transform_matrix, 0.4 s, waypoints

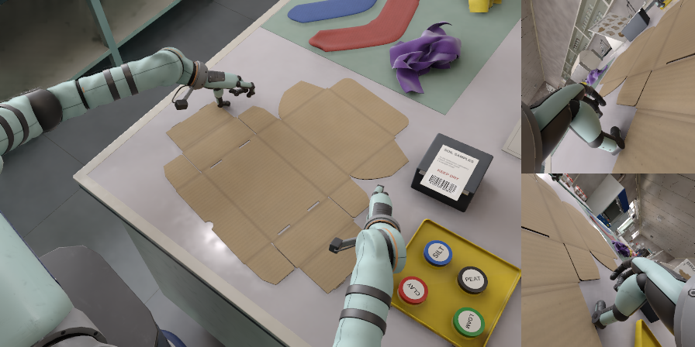R 640 -233 8, 30 17 -94, 81 47 34, 28, tips 12 11 91, 13 67 92, 5 37 62. L 666 204 10, 27 -20 -94, -76 56 -34, 28, tips 12 -11 90, 13 -68 91, 5 -36 62. Base. Camera 140 -480 924, 37 44 -82, 71 -70 -6
right matrix: -0.499 0.815 0.295 0.640 0.867 0.469 0.168 -0.233 -0.002 0.340 -0.941 0.008; gripper: 0.028; thumb: 0.012 0.011 0.091; index: 0.013 0.067 0.092; middle: 0.005 0.037 0.062
left matrix: -0.596 -0.756 0.272 0.666 -0.803 0.563 -0.197 0.204 -0.004 -0.335 -0.942 0.010; gripper: 0.028; thumb: 0.012 -0.011 0.090; index: 0.013 -0.068 0.091; middle: 0.005 -0.036 0.062
base: 0.000 0.000 0.000

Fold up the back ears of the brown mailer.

right matrix: -0.626 0.733 0.266 0.608 0.780 0.588 0.215 -0.225 0.002 0.342 -0.940 0.009; gripper: 0.029; thumb: 0.013 0.011 0.092; index: 0.013 0.068 0.092; middle: 0.006 0.037 0.063
left matrix: -0.652 -0.714 0.257 0.615 -0.759 0.613 -0.220 0.207 -0.001 -0.339 -0.941 0.009; gripper: 0.030; thumb: 0.013 -0.010 0.090; index: 0.013 -0.066 0.092; middle: 0.006 -0.036 0.063
base: 0.000 0.001 0.001
